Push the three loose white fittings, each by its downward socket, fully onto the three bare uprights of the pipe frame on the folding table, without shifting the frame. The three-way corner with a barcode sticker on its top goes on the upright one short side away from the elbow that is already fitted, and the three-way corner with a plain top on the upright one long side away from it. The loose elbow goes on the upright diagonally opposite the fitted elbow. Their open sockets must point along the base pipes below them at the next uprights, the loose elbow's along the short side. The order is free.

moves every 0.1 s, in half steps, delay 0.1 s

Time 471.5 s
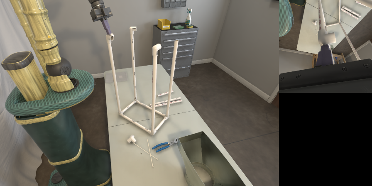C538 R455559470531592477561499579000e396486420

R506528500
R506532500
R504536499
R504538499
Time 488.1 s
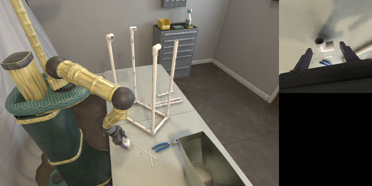C538 R473717397545589505489500599076e480597372

R520532502
R514524503
R506512500
hold
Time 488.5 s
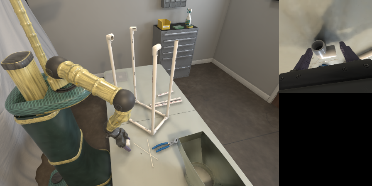C538 R477723398545589505489500599076e480601374

hold
R500500500500500500460
R500500500500500500460
R500500500500500500460
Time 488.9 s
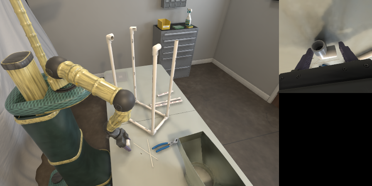C538 R477723397545589505489500599061e480602374

R500500500500500500460
R500500500500500500490
R500500500500500500490
R500500500500500500490
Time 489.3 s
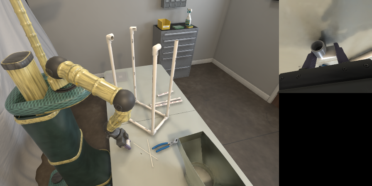C538 R477723397545589505489500599046e480602374

hold
hold
hold
hold
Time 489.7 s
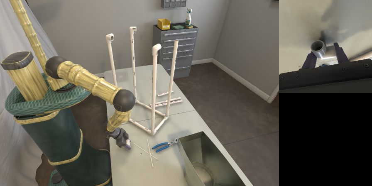C538 R477723397545589505489500599046e480602374

R505474497500502500500e501472490
R515444494500504500500
R528424486501508503500
R540416480501512504500
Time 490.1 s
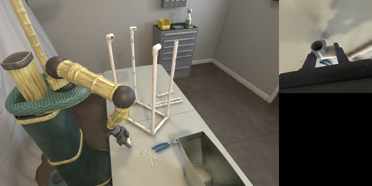C538 R479715396544590504491500600046e481596373

R552410475501516504500
R557412475501516504500
R559414473499516504500
R564414473499516504500
